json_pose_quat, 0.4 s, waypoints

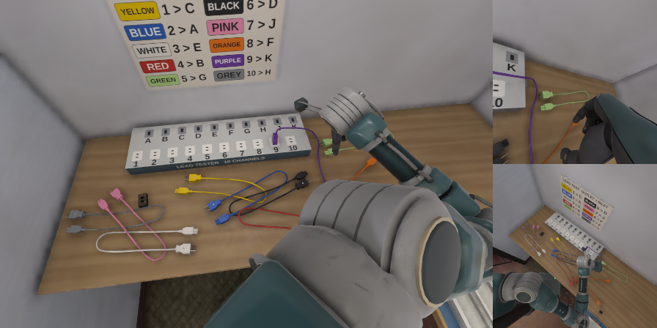R 194 -527 170, -19 -1 -98, 18 -98 -2, 28, tips 15 17 124, 15 77 126, 6 43 74, -10 40 66, -21 39 59. Base. Head -45 57. Camera 99 -55 693, 38 -38 -84, -71 -71 0
{"arm": {"position": [0.194, -0.527, 0.170], "rotation": [0.003, -0.991, -0.091, 0.095], "gripper": 0.028, "thumb": [0.015, 0.017, 0.124], "index": [0.015, 0.077, 0.126], "middle": [0.006, 0.043, 0.074], "ring": [-0.010, 0.040, 0.066], "little": [-0.021, 0.039, 0.059]}, "base": [0.000, 0.000, 0.000], "head": [-0.783, 1.001]}

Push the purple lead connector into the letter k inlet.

{"arm": {"position": [0.180, -0.516, 0.156], "rotation": [0.008, -0.988, -0.025, 0.150], "gripper": 0.031, "thumb": [0.015, 0.014, 0.124], "index": [0.015, 0.079, 0.126], "ring": [-0.010, 0.041, 0.065], "little": [-0.022, 0.039, 0.059]}}
